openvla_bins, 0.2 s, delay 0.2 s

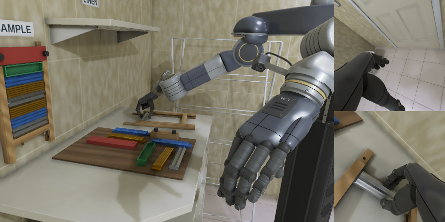R -115 26 1326, -4 96 28, -99 -7 11, 27, tips 15 24 124, 24 66 125, 6 66 125, -10 42 56, -22 42 51. L 134 107 381, -3 96 28, 85 -12 51, 96, tips 15 12 123, 21 -106 124, 4 -106 125, -13 -107 122, -28 -104 102. Base. Camera 426, 4 -96 -28

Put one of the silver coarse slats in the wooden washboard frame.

149 129 125 128 128 128 32 128 128 128 128 128 128 128 128 128 128 128 128 128 128 128 128 128 128 128 128 128 255 128 128 128 128 128 128 128 128 128 128 128 128 128 128 128 128 128 128
